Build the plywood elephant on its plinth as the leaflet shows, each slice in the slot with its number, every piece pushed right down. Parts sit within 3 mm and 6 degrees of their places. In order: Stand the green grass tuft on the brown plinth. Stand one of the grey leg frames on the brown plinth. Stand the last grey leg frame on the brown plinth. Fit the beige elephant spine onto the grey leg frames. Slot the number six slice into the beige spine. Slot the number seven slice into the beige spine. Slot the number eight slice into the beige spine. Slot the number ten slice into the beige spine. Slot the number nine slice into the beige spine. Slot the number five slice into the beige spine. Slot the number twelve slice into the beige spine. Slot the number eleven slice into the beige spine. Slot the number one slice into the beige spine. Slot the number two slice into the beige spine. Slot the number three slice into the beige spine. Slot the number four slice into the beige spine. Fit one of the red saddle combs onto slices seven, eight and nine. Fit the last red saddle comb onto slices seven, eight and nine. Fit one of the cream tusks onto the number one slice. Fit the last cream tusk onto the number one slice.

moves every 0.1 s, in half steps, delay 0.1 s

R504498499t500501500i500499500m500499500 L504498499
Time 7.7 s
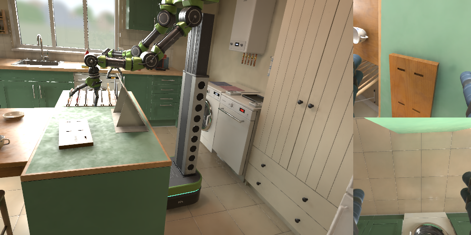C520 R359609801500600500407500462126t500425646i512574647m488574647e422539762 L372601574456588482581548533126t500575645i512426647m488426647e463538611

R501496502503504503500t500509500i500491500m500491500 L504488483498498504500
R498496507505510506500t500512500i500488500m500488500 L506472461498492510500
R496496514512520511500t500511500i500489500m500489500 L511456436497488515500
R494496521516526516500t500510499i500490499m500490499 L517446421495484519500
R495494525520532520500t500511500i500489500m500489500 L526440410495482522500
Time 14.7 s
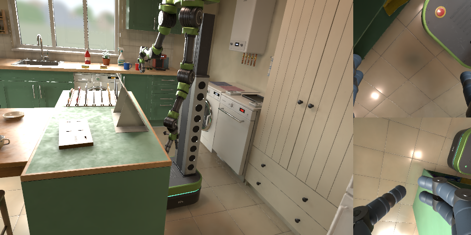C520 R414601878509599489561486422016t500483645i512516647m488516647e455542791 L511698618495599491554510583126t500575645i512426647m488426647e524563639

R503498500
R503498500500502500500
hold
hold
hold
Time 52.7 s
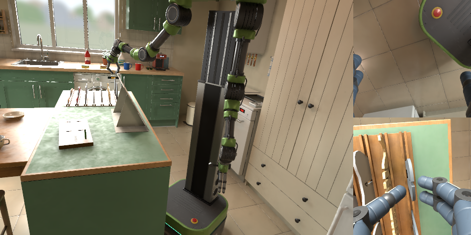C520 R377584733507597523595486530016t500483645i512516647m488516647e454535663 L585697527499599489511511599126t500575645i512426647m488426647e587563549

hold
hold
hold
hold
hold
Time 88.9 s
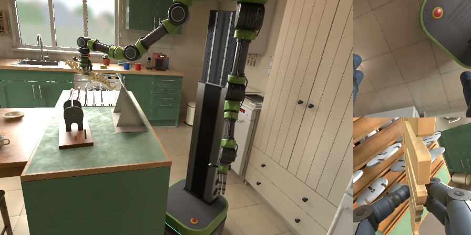C520 R345578665501579561521440577000t500491644i512508646m488507647e432529629 L585698525499600490511510599126t500575645i512426647m488426647e588563549

R494486468479540510500
R497488469479540510500
R497486469478540508500
R500486469478540508500
R504486471477540506500
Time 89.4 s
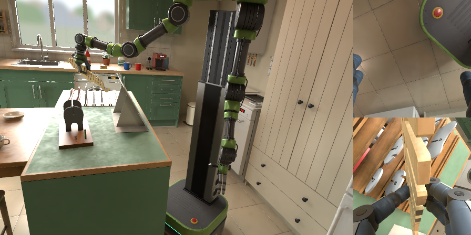C520 R343576658513588546548454575000t500491644i512508646m488507647e430526630 L585698525499600490511510599126t500575645i512426647m488426647e588563549

R508488469475540505500
R512486471473540505500
R515486472474540503500
R519486473473538502500
R521488475473538502500
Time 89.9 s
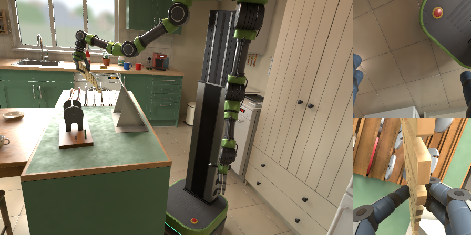C520 R345574651520595525570469564000t500491644i512508646m488507647e431526632 L585698525499600490511510599126t500575645i512426647m488426647e588563549

R525488477472538500500
R527488480470538499500
R529488481469536497500
R531490484469536497500
R531488484468534496500
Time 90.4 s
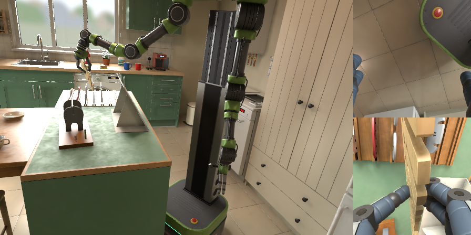C520 R350572645524597498586480548000t500491644i512508646m488507647e435531635 L585698525499600490511510599126t500575645i512426647m488426647e588563549

R534488485468534496500
R534488487469532494500
R531490490472528495500
R528492492476522494500t500520490m500479488
R520494493481516495500
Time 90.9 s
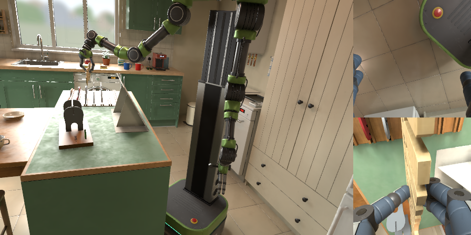C520 R356570642523592469595486529000t500491644i512508646m488507646e440535638 L585698525499600490511510599126t500575645i512426647m488426647e588563549

R515496496487510497500
hold
hold
R503496500500502500500
hold
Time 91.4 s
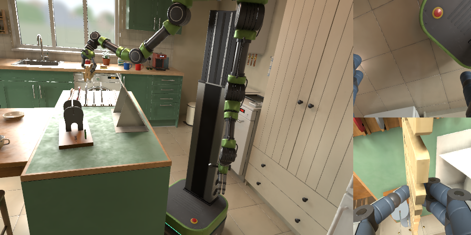C520 R358570641522590463596486525000t500491645i512508646m488507646e442536638 L585698525499600490511510599126t500575645i512426647m488426647e588563549

hold
B501501501
B505508506
B512520514
B521533523
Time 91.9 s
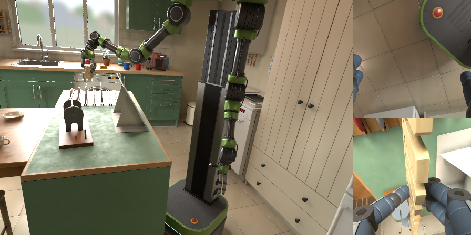C520 R357570638523590463596486526000t500491645i512508646m488507646e442537632 L586698524499599490510510599126t500575645i512426647m488426647e590563546

R508492485 B527543530
B529547533
B527545531
B522535525
B514522516
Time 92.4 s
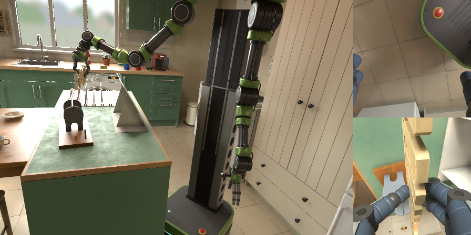C520 R364569589526591467592486536000t500490645i512508646m488507646e447537596 L602699501500600491500509600126t500575645i512426647m488426647e603563525

B506510508
B508510508
B517520516
B527534525
B533542531
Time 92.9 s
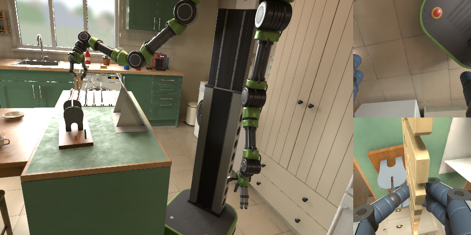C520 R364571575528590466591486540000t500490645i512508646m488507646e450537579 L608697496501599489495511599126t500575645i512426647m488426647e609563516

B535544532
Ri500480489 B532540529
B524530522
B513516513
hold
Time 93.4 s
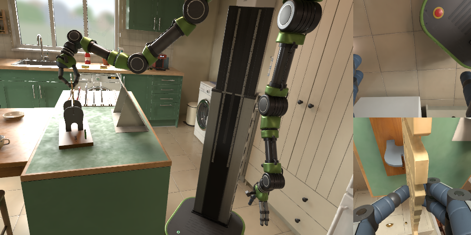C520 R376569526531591471586486549000t500490645i512507646m488507646e457537547 L625699473501600492485508599126t500575645i512426647m488426647e621563499

hold
hold
hold
hold
hold
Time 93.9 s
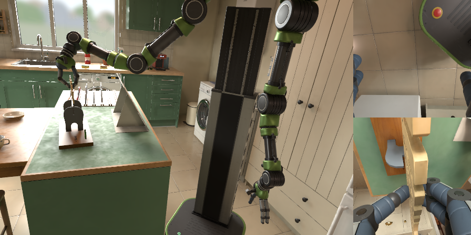C520 R374570528531590470586486549000t500490645i512507646m488507646e457537547 L624698475502600490485510598126t500575645i512426647m488426647e621563499

hold
hold
hold
hold
hold
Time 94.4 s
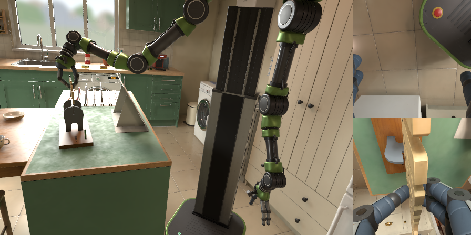C520 R374570528531590470586486549000t500490645i512507646m488507646e456536547 L624698475502600490485510598126t500575645i512426647m488426647e621563499

hold
R507516499
R505538503
R505552506
R504548507
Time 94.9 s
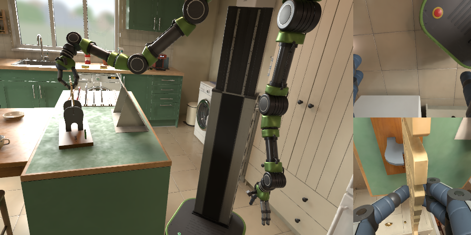C520 R375573528531590470586486549000t500490645i512507646m488507646e457537547 L625698475501600491485510598126t500575645i512426647m488426647e621563499

R504532505
L501500502
hold
hold
hold
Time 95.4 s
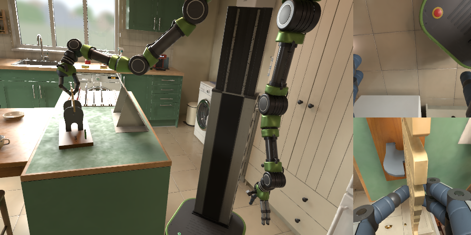C520 R375579528531590470586486549000t500490645i512507646m488507646e458538547 L624698475502600491485510598126t500575645i512426647m488426647e621563499

hold
hold
R503500500497502503500
R506504498497502505500
R506512498
R504516499497500503500
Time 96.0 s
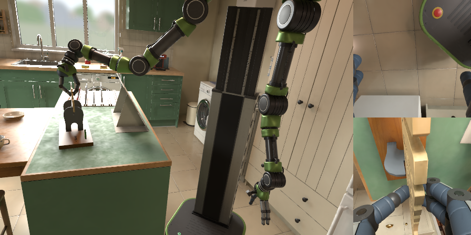C520 R375580528529590469587489548000t500490645i512507646m488507646e460540547 L624698475502600491485510598126t500575645i512426647m488426647e621563499

R503514500
hold
hold
hold
hold
hold
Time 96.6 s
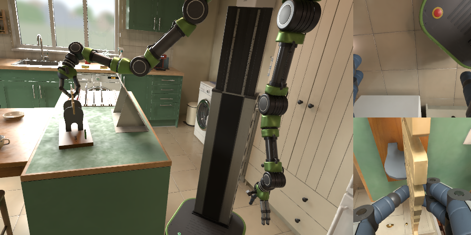C520 R375582528529590468587489548000t500490645i512507646m488507646e460540547 L624698475502600491485510598126t500575645i512426647m488426647e621563499

hold
R506496500
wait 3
R504512502
R504528502501500502500
R504540502
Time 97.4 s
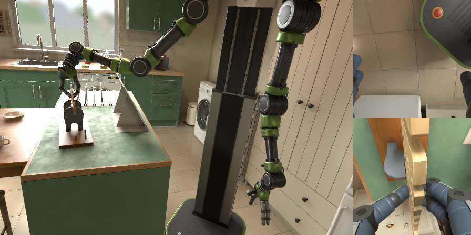C520 R375583528529590468587489549000t500490645i512507646m488507646e461540547 L624698475502600491485510598126t500575645i512426647m488426647e621563499

R503540500
R503534500
R503530500
R503524500
R503520500
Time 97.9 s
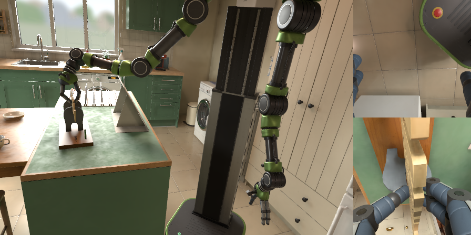C520 R375591528529591469587489548000t500490645i512507646m488507646e461541547 L624698475502600490485510598126t500575645i512426647m488426647e621563499

R503512500
hold
hold
hold
R504496502
R504494502
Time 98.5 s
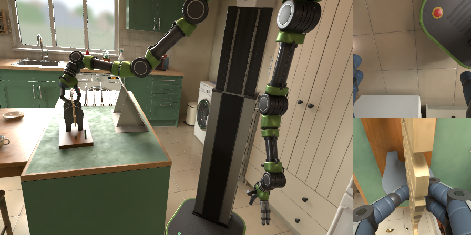C520 R375594528528591469587489548000t500490645i512507646m488507646e461541547 L624698475502600491485510598126t500575645i512426647m488426647e621563499

hold
hold
hold
R506498495t500520490i500481490m500478487
R508498491
R506498492497500500500
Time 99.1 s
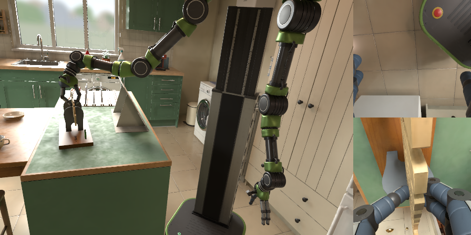C520 R376593527528591469587489548000t500490645i512507646m488507646e462541547 L624698475502600490485510598126t500575645i512426647m488426647e621563499

R504498499493500498500
R503500503491502495500
R501502504491502495500
R501500504492500496500
hold
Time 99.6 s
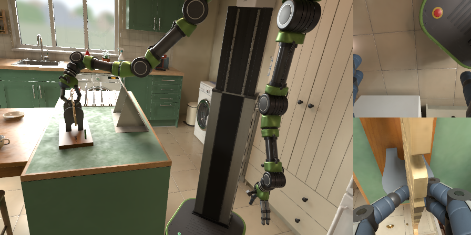C520 R376594527530589465587490548000t500490645i512507645m488507646e460540548 L624698475502600490485510598126t500575645i512426647m488426647e621563499

R503496500497500500500
hold
hold
hold
R503510503
R501524504497500500500
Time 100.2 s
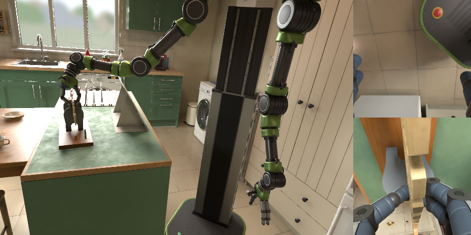C520 R376594527530588463587490548000t500490645i512507645m488507646e460540548 L624698475502600490485510598126t500575645i512426647m488426647e621563499

R499538508
R498542510494500500500
R499544508
R501536504
R501520502
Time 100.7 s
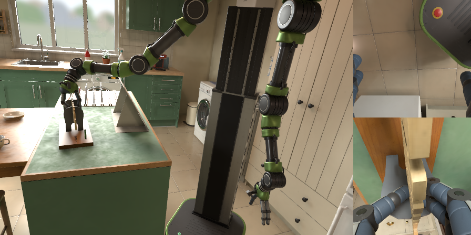C520 R375603528531587461587491549000t500490645i512507645m488507646e458538549 L624698475502600490485510598126t500575645i512426647m488426647e621563499

R504508502
hold
hold
hold
Rt500515493i500486493m500483491
R503500500t500505498i500495498m500494497
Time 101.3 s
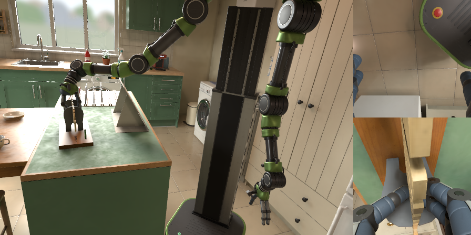C520 R375604529531587461587491549000t500490645i512507646m488507646e458537550 L624698475502600490485510598126t500575645i512426647m488426647e621563499

Rt500499500i500501500m500501500
Rt500498500i500502500m500502500
R506498500t500497500i500503500m500503500
R504494502t500496500i500504500m500504500
R504486502t500495500i500505500m500507500
R503472500
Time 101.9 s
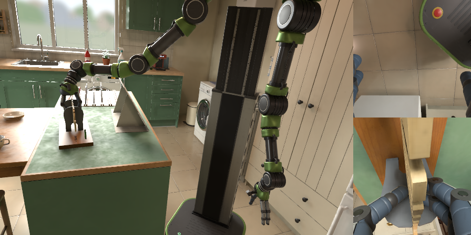C520 R375603529531587461587491549010t500485645i512512646m488512647e458538550 L624698475502600491485510598126t500575645i512426647m488426647e621563499

R503452500t500498500i500503501m500504500
R504434502i500502501
R505416506501500502500
R509408516505502503500i500501500
R515420537512504505500
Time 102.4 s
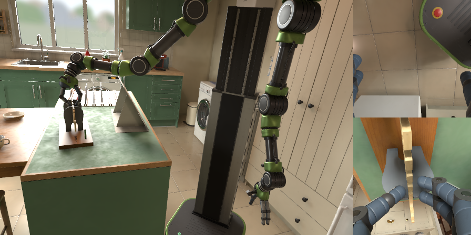C520 R375590529530588462587491548016t500483645i512515647m488516647e460540550 L624698475502600491485510598126t500575645i512426647m488426647e621563499

R523444559522506508500
R529470575526506509500
R531486581529506510500
R525492570525506508500
R519496554521504506500
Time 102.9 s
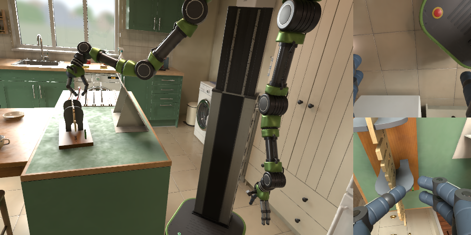C520 R380583544522595477590489542016t500483645i512516646m488516647e467545551 L624698475502600490485510598126t500575645i512426647m488426647e621563499

R514498532
hold
hold
hold
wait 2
B498498500
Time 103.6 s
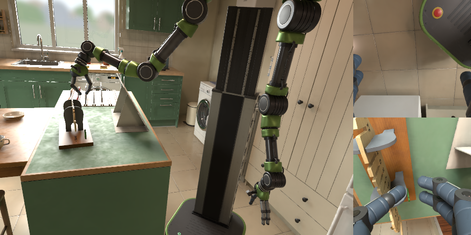C520 R381583548521596482590488541016t500483645i512516646m488516647e469546551 L624698475502600491485510598126t500575645i512426647m488426647e621563499

B494494500
B487487500
B479479499
B472472499
B466466499
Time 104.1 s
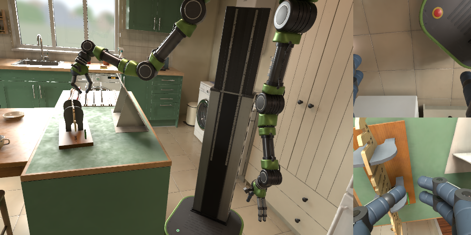C520 R378582558521596482590488541016t500483645i512516646m488516647e465546562 L621698485501600491485509598126t500575645i512426647m488426647e617563510

B461461500
B456456500
R500498500 B452453499
B450450499
B449449499
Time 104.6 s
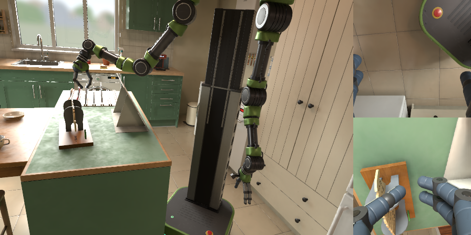C520 R367583589521596482591488541016t500483645i512516646m488516647e455546593 L610698515501600491485510598126t500575645i512426647m488426647e606563540

B448449499
B449450499
B451451499
B454454499
B457458499
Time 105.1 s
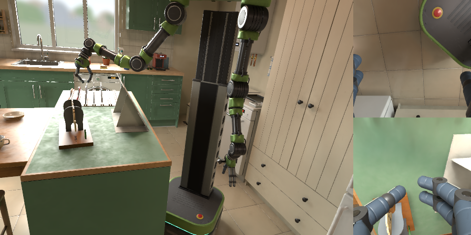C520 R356583624521596481591488541016t500483645i512516646m488516647e443546627 L598698550501600490486510598126t500575645i512426647m488426647e595563573

B463463500
B468468500
B475475499
B481481499
B489489500
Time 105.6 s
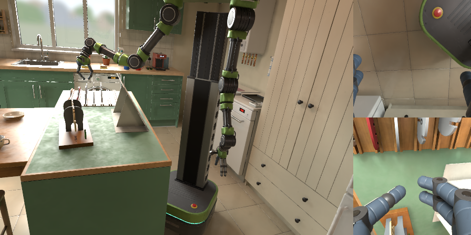C520 R349583647521596481591488540016t500483645i512516646m488516647e437546648 L591698571501600490486510599126t500575645i512426647m488426647e588563594

hold
hold
hold
hold
hold
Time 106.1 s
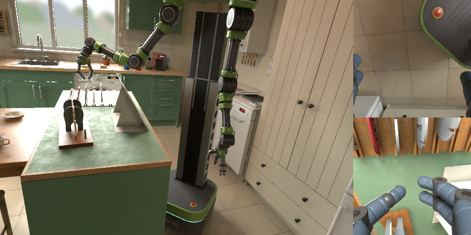C520 R349582645521596482591488540016t500483645i512516646m488516647e436546649 L591698571501600491486509599126t500575645i512426647m488426647e587563595

hold
hold
hold
hold
hold
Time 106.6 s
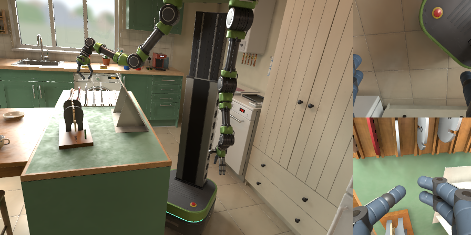C520 R348583646521596481591488540016t500483645i512516646m488516647e436546649 L591698571501600490486510599126t500575645i512426647m488426647e587563595

hold
hold
R507514515505502503500
R513534531511502504500
R522558552521504506500
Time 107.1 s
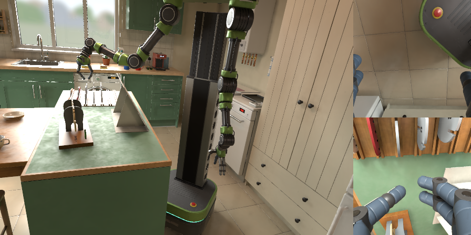C520 R349585648520597484591488539016t500483645i512516646m488516647e437547649 L591698571501600490486510599126t500575645i512426647m488426647e587563595

R527572563526506509500
R528580571529506510500
R527580566528506508500
R520568551521504506500
R514556532514504504500
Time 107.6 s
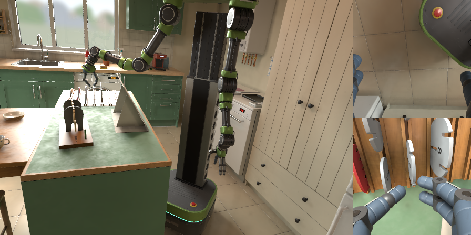C520 R354602662514599502593486533016t500483645i512516646m488516647e446552649 L591698571501600490486510599126t500575645i512426647m488426647e587563595

R509532516508502504500
R505516506
hold
hold
hold
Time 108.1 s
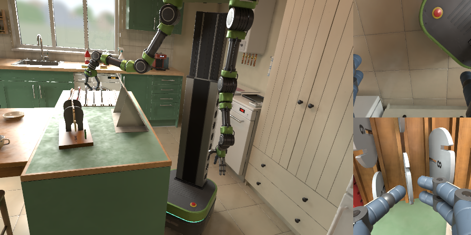C520 R354606664513599504594486532016t500483645i512516646m488516647e448553649 L591698571501600490486510599126t500575645i512426647m488426647e587563595

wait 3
R502498499
hold
hold
R502500499
R503504497
R503516497
R504528499
R503536500
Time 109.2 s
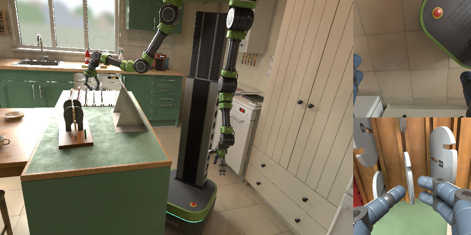C520 R354607663513599504594486532016t500483645i512516646m488516647e448553648 L591698571501600490486510599126t500575645i512426647m488426647e587563595

R503534500
R503522500
hold
hold
hold
